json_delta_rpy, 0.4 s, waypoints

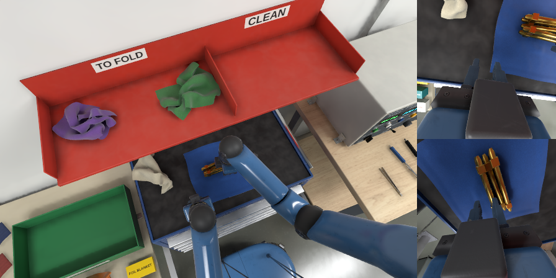R 530 -10 52, 5 1 -100, 98 -18 5, 26. L 448 146 52, 42 0 -91, 0 -100 0, 33. Base. Camera 238 157 991, 42 -14 -90, -37 -93 -2

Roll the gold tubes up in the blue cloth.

{"right": {"position": {"x": -21.7, "y": -28.7, "z": 2.6}, "rotation": {"roll": 1.8, "pitch": -3.7, "yaw": -14.3}, "grip": 0.29}, "left": {"position": {"x": -1.4, "y": -6.1, "z": -2.2}, "grip": 0.29}}
